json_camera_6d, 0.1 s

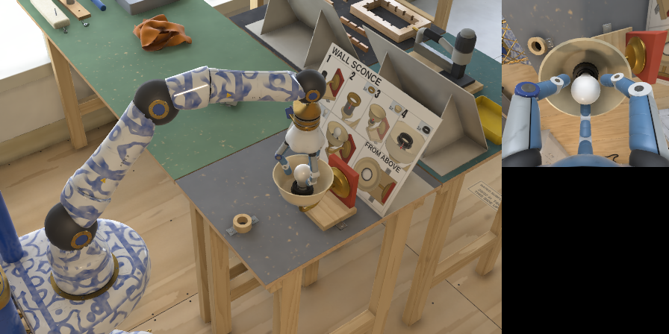R 127 10 1566, 1 73 68, 99 10 -11, 53, tips 0 -35 147, 30 17 146, -29 17 146. Base. Camera 1266, 0 -73 -69
{"arm": {"position": [0.127, 0.010, 1.566], "rotation": [0.150, -0.674, 0.723, 0.989, 0.098, -0.114], "gripper": 0.053, "thumb": [0.000, -0.035, 0.147], "index": [0.030, 0.017, 0.146], "middle": [-0.029, 0.017, 0.146]}, "base": [0.000, 0.000, 0.000]}

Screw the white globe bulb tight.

{"arm": {"position": [0.127, 0.010, 1.566], "rotation": [-0.340, -0.640, 0.689, 0.941, -0.238, 0.243], "gripper": 0.053, "thumb": [0.000, -0.035, 0.146], "index": [0.030, 0.017, 0.147], "middle": [-0.029, 0.017, 0.146]}, "base": [0.000, 0.000, 0.000]}
